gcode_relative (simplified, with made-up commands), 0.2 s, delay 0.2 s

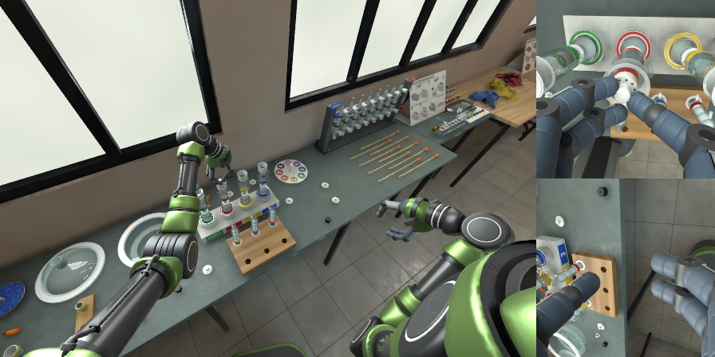R 391 -433 1108, 37 17 -91, -83 -38 -41, 41, tips 0 -29 145, 12 28 147, -12 28 147. L 708 58 1057, 0 9 -100, 27 -96 -9, 2, tips 0 10 145, 12 -14 147, -12 -5 145. Base. Camera 112 -16 1691, 66 -12 -74, -18 -98 0

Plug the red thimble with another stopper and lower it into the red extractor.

T1 G91 G1 X0.0 Y0.0 Z0.0 A0.0 B0.0 C0.0 S40.8
T2 G91 G1 X0.0 Y0.0 Z0.0 A0.0 B0.0 C0.0 S6.1
T2 M100 (thumb) 0.0 3.2 0.1
T2 M100 (index) 0.0 -4.6 0.5
